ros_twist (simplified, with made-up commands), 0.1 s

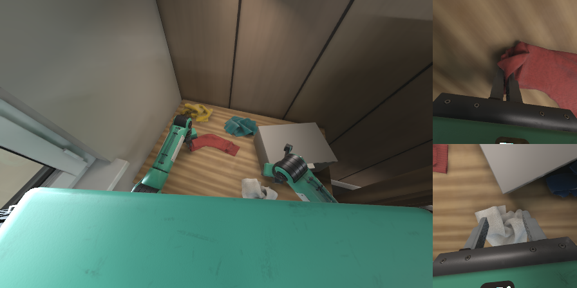R 365 -232 960, 25 -4 -97, -14 -99 0, 60. L 581 195 830, 0 0 -100, 44 -90 0, 6. Base. Head 3 58. Camera 123 3 1591, 53 3 -85, 5 -100 0

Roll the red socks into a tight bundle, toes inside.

right_twist: {linear: {x: 0.000, y: 0.000, z: 0.000}, angular: {x: 0.00, y: 0.00, z: 0.00}}
right_gripper: {position: 0.060}
left_twist: {linear: {x: 0.018, y: -0.048, z: 0.065}, angular: {x: 0.30, y: 0.12, z: 0.00}}
left_gripper: {position: 0.000}
cmd_vel: {linear: {x: 0.000, y: 0.000}, angular: {z: 0.00}}
head: {pan: 0.00, tilt: 0.00}
